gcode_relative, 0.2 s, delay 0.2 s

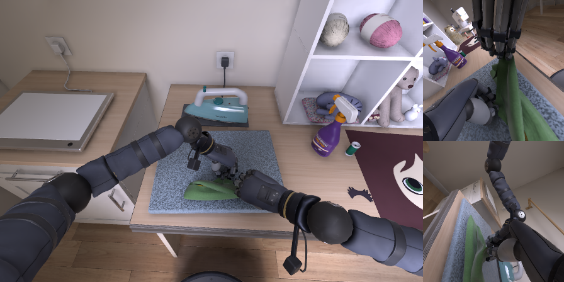R 374 -83 864, 56 18 -81, 27 89 38, 0, tips 15 40 126, 21 53 126, 4 49 126, -12 47 122, -27 49 110. L 464 -40 779, -11 1 -99, -1 100 2, 0, tips 16 -44 121, 21 -55 125, 5 -55 124, -12 -53 122, -27 -55 110. Base. Head 0 50. Camera 127 0 1368, 64 0 -77, 0 -100 0

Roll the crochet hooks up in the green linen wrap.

T2 G91 G1 X2.2 Y4.1 Z10.6 A-0.6 B0.5 C3.7 S0.0
T2 M100 (thumb) -0.1 -1.1 0.1
T2 M100 (ring) 0.0 1.1 0.0
